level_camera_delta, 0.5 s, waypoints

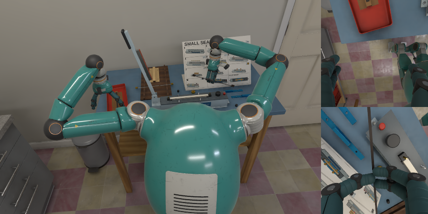R 246 712 1008, -1 100 -1, -55 -1 -83, 0, tips 0 -7 129, 12 5 130, -12 6 130. L -307 652 774, 0 100 0, 99 0 -11, 126, tips 0 75 145, 12 -74 147, -12 -74 147. Base. Camera 826, -5 66 75, 100 8 0

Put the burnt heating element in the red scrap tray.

R500500500500500500500t500501499i500498499m500499499 L500500500 B504510534
